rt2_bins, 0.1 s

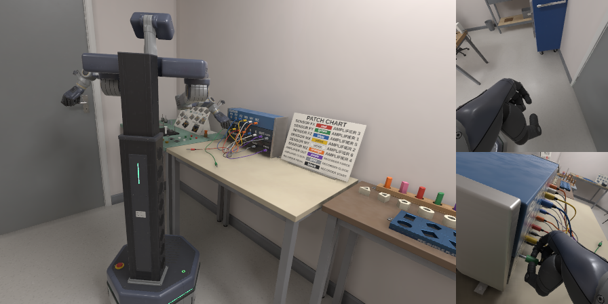R 591 -354 113, 23 -28 -93, -71 -70 3, 1, tips 17 36 105, 19 58 108, 7 45 63, -10 43 56, -22 42 51. L 352 635 247, 34 28 -90, 85 -49 17, 11, tips 17 -28 107, 17 -66 107, 6 -43 74, -10 -41 66, -22 -39 59. Base. Camera -1150 -420 496, 95 3 -30, 5 -100 6

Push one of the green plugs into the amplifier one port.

0 128 128 128 128 128 128 255 128 127 128 128 128 128 128 128 128 128 128 128 128 128 128 128 128 128 128 128 128 225 128 128 128 128 128 128 128 128 128 128 128 128 128 128 128 128 128 128
